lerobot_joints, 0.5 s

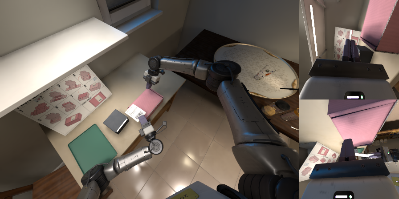R joints 83 32 -100 70 114 -72 -87, 601 -171 928, -20 35 -91, -88 -48 0, 0. L joints 27 8 -84 107 -63 -95 -11, 410 -51 918, 99 11 0, 0 0 -100, 0. Torso joints 359. Base. Head -22 61. Camera 220 -24 1490, 44 -18 -88, -37 -93 0
{"right_j1.pos": 83.2, "right_j2.pos": 32.0, "right_j3.pos": -100.4, "right_j4.pos": 70.5, "right_j5.pos": 113.9, "right_j6.pos": -72.1, "right_j7.pos": -86.7, "right_grip.pos": 0, "left_j1.pos": 27.1, "left_j2.pos": 7.8, "left_j3.pos": -83.5, "left_j4.pos": 106.5, "left_j5.pos": -62.7, "left_j6.pos": -94.8, "left_j7.pos": -10.6, "left_grip.pos": 0, "t1.pos": 359.1, "forward.pos": 0.0, "left.pos": 0.0, "turn_left.pos": 0.0, "pan.pos": -21.9, "tilt.pos": 61.4}

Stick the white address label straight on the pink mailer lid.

{"right_j1.pos": 83.1, "right_j2.pos": 32.0, "right_j3.pos": -100.3, "right_j4.pos": 70.6, "right_j5.pos": 113.9, "right_j6.pos": -72.0, "right_j7.pos": -86.6, "right_grip.pos": 0, "left_j1.pos": 33.6, "left_j2.pos": -8.8, "left_j3.pos": -80.9, "left_j4.pos": 79.1, "left_j5.pos": -58.1, "left_j6.pos": -86.6, "left_j7.pos": -3.0, "left_grip.pos": 0, "t1.pos": 358.7, "forward.pos": -0.1, "left.pos": -0.1, "turn_left.pos": 0.0, "pan.pos": -21.9, "tilt.pos": 61.4}
